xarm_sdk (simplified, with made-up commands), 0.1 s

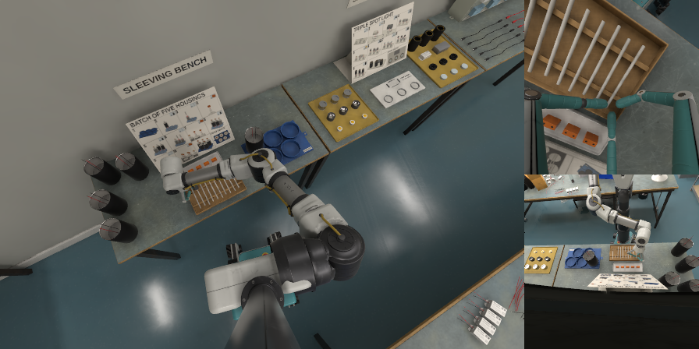R 469 239 4, 0 0 -100, -25 97 0, 17, tips 0 -15 167, 13 8 168, -13 7 168. Base. Camera 36 -15 1157, 35 -9 -93, -24 -97 0
arm.set_servo_cartesian([469.5, 239.0, 3.8, 179.7, -0.1, -165.4])
arm.set_gripper_position(81)
arm.move_thumb(0.0, -14.5, 167.5)
arm.move_index(12.8, 7.6, 167.6)
arm.move_middle(-12.6, 7.5, 167.7)
base.move(0.0, 0.0, 0.0)

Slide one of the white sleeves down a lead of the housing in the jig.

arm.set_servo_cartesian([469.2, 237.8, 0.9, 179.7, -0.1, -165.4])
arm.set_gripper_position(80)
arm.move_thumb(0.0, -14.7, 167.9)
arm.move_index(12.9, 7.9, 168.0)
arm.move_middle(-12.4, 7.1, 168.1)
